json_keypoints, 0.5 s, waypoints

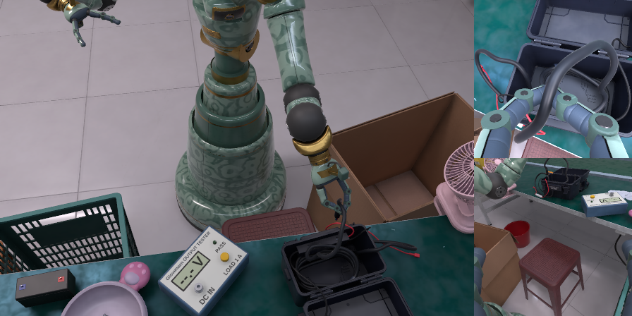R 351 -99 268, 5 97 -24, 100 -6 -3, 83, tips 0 -50 96, 0 49 97. L 388 540 196, 23 67 -71, 90 -43 -11, 0, tips 0 0 96, 0 -5 97. Camera 806 612 850, -49 -35 -80, -59 80 1
{"right": {"points": [345.1, -215.8, 296.2, 299.6, -96.3, 269.3, 402.6, -102.4, 266.2], "thumb": [0.0, -49.5, 96.4], "index": [0.0, 49.0, 96.9]}, "left": {"points": [360.4, 460.1, 280.6, 397.0, 535.8, 194.4, 379.0, 544.4, 196.7], "thumb": [0.0, -0.2, 96.4], "index": [0.0, -5.3, 97.1]}}

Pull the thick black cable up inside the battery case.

{"right": {"points": [345.2, -216.0, 296.0, 299.6, -96.5, 269.2, 402.6, -102.6, 266.2]}, "left": {"points": [372.4, 403.4, 225.3, 408.8, 479.1, 139.0, 390.9, 487.6, 141.2], "thumb": [0.0, -20.2, 82.1], "index": [0.0, 23.2, 76.6]}}
